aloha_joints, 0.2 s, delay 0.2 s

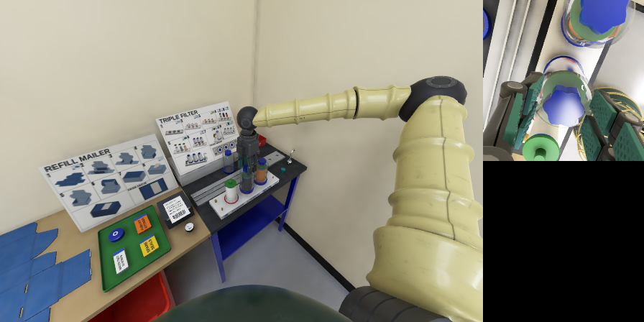R joints 121 49 59 116 106 76 125, 658 -207 984, -1 0 -100, -91 -42 0, 52. Torso joints 605. Base. Head -16 39. Camera 133 -25 1465, 75 -22 -63, -28 -96 0
[2.114, 0.851, 1.027, 2.025, 1.844, 1.322, 2.178, 0.46, 0.605, 0.000, 0.000, 0.000, -0.286, 0.679]

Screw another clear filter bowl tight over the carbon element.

[2.067, 0.869, 1.085, 2.029, 1.815, 1.351, 1.381, 0.46, 0.605, 0.000, 0.000, 0.000, -0.286, 0.679]
